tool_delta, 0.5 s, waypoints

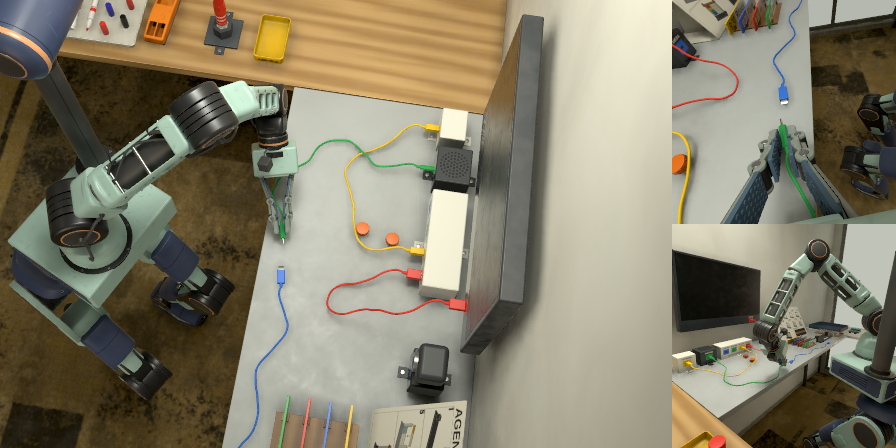R -75 1676 671, 8 70 -71, -99 1 -11, 10. Base. Camera 1721, 3 93 37, 100 -3 0

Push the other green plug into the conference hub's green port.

R548451459529499472490 B500500500
